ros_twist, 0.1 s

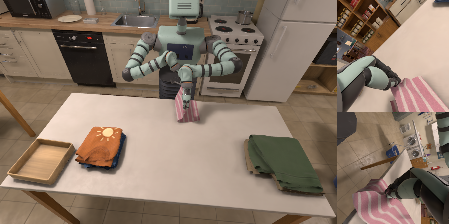R 350 32 926, 34 0 -94, 0 100 0, 0, tips 11 37 105, 18 39 105, 3 41 107. L 573 50 927, 4 0 -100, -98 -21 -4, 0, tips 11 -39 103, 18 -38 104, 3 -38 106. Base. Camera 1323 -4 1610, -72 -4 -70, -8 100 2

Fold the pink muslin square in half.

right_twist: {linear: {x: 0.001, y: 0.076, z: -0.033}, angular: {x: 0.00, y: 0.00, z: 0.00}}
right_gripper: {position: 0.000}
right_thumb: {thumb_x: 0.000, thumb_y: 0.000, thumb_z: 0.000}
right_index: {index_x: 0.000, index_y: 0.000, index_z: 0.000}
right_middle: {middle_x: 0.000, middle_y: 0.000, middle_z: 0.000}
left_twist: {linear: {x: -0.015, y: 0.088, z: -0.040}, angular: {x: 0.00, y: 0.00, z: 0.00}}
left_gripper: {position: 0.000}
left_thumb: {thumb_x: 0.000, thumb_y: 0.000, thumb_z: 0.000}
left_index: {index_x: 0.000, index_y: 0.000, index_z: 0.000}
left_middle: {middle_x: 0.000, middle_y: 0.000, middle_z: 0.000}
cmd_vel: {linear: {x: 0.000, y: 0.000}, angular: {z: 0.00}}
